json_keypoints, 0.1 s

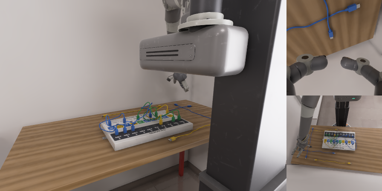R 612 -501 163, 10 -49 -86, 89 -34 30, 22, tips 0 -24 158, 30 125 157, 0 21 160, -30 124 157. Base. Camera -260 406 404, 83 -51 -23, -52 -85 -1
{"arm": {"points": [599.7, -441.7, 266.8, 593.0, -493.7, 156.8, 630.4, -508.0, 169.3], "thumb": [0.0, -23.8, 157.7], "index": [30.3, 124.8, 156.7], "middle": [0.0, 21.4, 159.9], "ring": [-30.3, 124.3, 156.7]}, "base": [0.0, 0.0, 0.000]}

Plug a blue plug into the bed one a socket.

{"arm": {"points": [607.1, -480.7, 221.3, 597.9, -544.4, 117.9, 638.6, -550.5, 126.6], "thumb": [0.0, -23.3, 157.4], "index": [30.3, 124.9, 156.6], "middle": [0.0, 21.9, 159.6], "ring": [-30.3, 124.4, 156.6]}}
